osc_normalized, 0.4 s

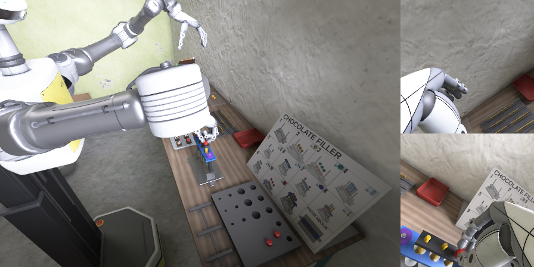R 578 -113 203, 1 0 -100, 99 -13 1, 5, tips 17 40 134, 26 61 135, 8 62 135, -11 43 71. L 656 251 472, 0 0 -100, -100 0 0, 104, tips 9 10 133, 25 -112 135, 6 -113 135, -11 -113 131. Base. Camera 371 -698 697, 24 76 -60, 94 -33 -4

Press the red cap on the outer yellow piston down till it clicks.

[0.011, -0.002, -0.006, 0.000, 0.000, 0.000, 0.91, 0.000, 0.000, 0.000, -0.006, 0.002, 0.007, -0.006, -0.004, -0.003, 0.000, 0.000, 0.000, 0.000, 0.000, 0.000, 0.000, 0.000, 0.000, -1.00, 0.000, 0.000, 0.000, 0.000, 0.000, 0.000, 0.000, 0.000, 0.000, 0.000, 0.000, 0.000, 0.000, 0.000, 0.000]
